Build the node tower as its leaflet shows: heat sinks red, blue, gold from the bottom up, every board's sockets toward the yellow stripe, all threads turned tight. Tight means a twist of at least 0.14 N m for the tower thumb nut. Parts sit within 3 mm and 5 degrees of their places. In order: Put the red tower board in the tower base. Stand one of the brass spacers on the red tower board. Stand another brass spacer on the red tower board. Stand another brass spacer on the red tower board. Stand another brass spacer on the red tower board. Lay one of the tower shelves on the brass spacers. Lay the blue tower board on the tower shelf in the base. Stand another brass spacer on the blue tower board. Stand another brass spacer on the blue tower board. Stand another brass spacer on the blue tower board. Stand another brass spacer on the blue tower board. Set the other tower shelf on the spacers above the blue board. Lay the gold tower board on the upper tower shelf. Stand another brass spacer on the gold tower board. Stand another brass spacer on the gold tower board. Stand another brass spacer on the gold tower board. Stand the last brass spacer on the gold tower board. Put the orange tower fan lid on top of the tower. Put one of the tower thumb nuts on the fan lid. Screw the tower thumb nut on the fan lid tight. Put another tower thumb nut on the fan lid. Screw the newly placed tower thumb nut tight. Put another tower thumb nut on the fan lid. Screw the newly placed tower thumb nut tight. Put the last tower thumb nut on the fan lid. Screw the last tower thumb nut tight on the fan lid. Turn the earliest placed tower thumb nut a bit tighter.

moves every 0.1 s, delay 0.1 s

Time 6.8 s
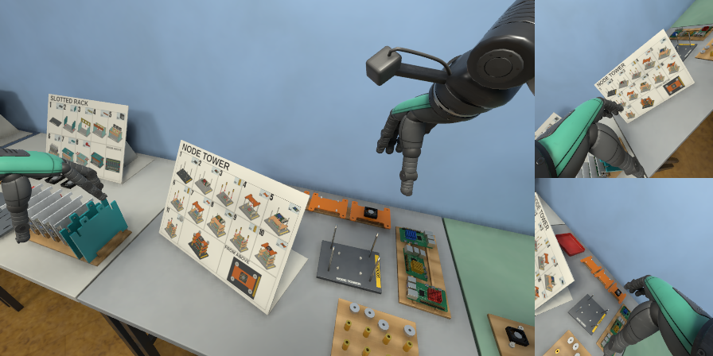C536 R550556336500600500507501600096t515488623i521606624m504606625r487604622l472604603e608554271 L415573326500600500445500416096t515512623i521394624m504394625r487393622l472396602e373522227 E505534

Rm502500500r503450451l507440465
Rr502476457l504463454
Rr501495479l501492467
Rl500501486
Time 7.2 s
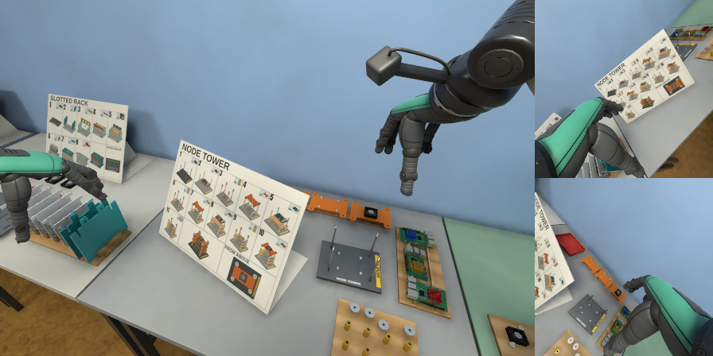C536 R550556336500600500507500600096t515488623i523606624m506606625r490540577l479538575e608554271 L415573326500600500445500416096t515512623i521394624m504394625r487393622l472396602e373522228 E505534

Rt500501500i500497501m500499500r500501494l501501494
R502503500500502500500t500506501i500490501m500493500r500501495
R504506499500505500500t500511501i500486501m500488500e504499496
R508512498500509500500t500515501i501488500m500488500e508496492
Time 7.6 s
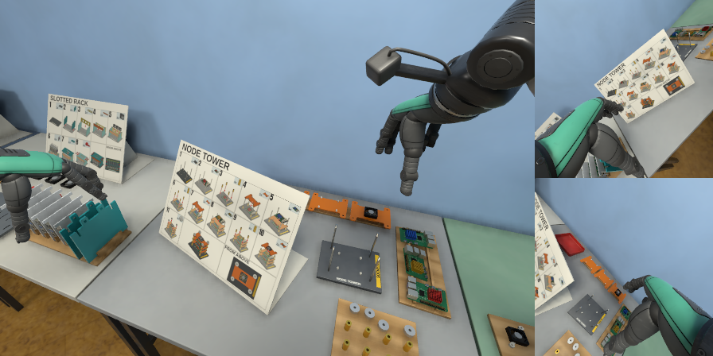C537 R550557336500600500508500600096t515490623i523601625m506604625r490540567l479539560e608554271 L415573326500600500445500416096t515512623i521394624m504394625r487393622l472396602e373522227 E505534

R511517498500512500500t500513500i501489500m500488500e509497490
R514523498500515500500t500512500i500489500m500488500e507502490
R516526498500518499500t500513500i500489500m500488500
R517527498500519499500t500513500i500489500m500488500
